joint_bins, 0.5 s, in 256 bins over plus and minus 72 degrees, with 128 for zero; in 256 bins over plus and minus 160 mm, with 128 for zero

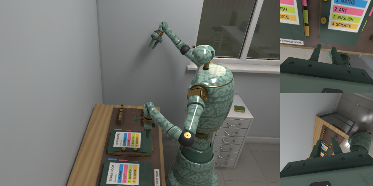R joints 104 41 -46 59 141 -135 -72, 593 -313 502, 31 48 -82, -45 -69 -57, 34. L joints -17 69 28 128 122 -129 -92, 311 435 179, 0 -1 -100, 27 -96 1, 35. Torso joints 335. Base. Camera -64 1501 1193, 33 -79 -52, -91 -40 3

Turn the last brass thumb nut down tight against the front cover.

done
